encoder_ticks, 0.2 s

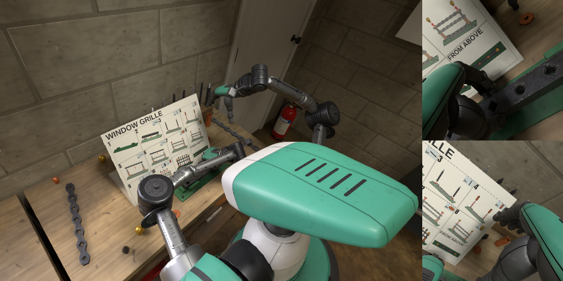R joints 138 67 -87 118 90 -91 51, 480 -227 295, 0 0 -100, 100 0 0, 96, tips 15 -12 123, 21 106 124, 4 106 125, -13 107 122, -28 104 102. L joints 103 -9 -94 92 53 -93 100, 435 -195 38, -1 1 -100, -100 1 1, 24, tips 16 -30 124, 23 -68 125, 8 -68 125, -10 -42 56, -19 -35 59. Torso joints 157. Base. Camera 98 321 815, 41 -57 -71, -71 -69 15
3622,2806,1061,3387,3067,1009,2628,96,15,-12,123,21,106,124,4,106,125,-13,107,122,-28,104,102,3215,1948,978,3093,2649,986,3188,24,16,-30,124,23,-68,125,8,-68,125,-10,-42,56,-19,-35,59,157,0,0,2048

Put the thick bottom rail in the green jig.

3623,2806,1062,3389,3068,1007,2630,96,15,-12,123,21,106,124,4,106,125,-13,107,122,-28,104,102,3196,1950,990,3095,2628,973,3180,9,20,-70,104,21,-46,117,6,-47,115,-10,-42,57,-18,-36,58,157,0,0,2048
